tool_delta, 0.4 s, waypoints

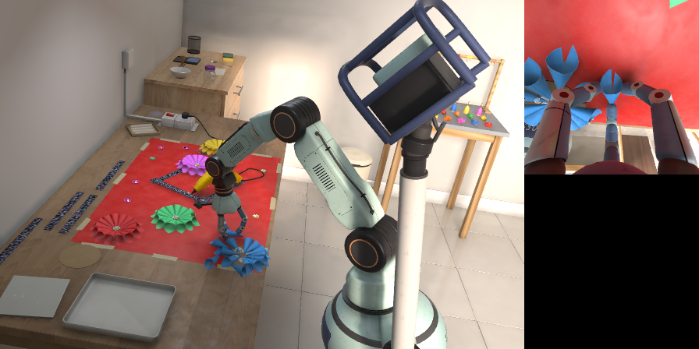R 12 952 1435, 20 98 3, 41 -11 91, 33, tips 0 -24 148, 19 12 146, -24 14 147. Base. Camera 1722, 6 45 89, 99 -13 0

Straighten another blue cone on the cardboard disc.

R498500494500500500496t500502500i498498499m500500500
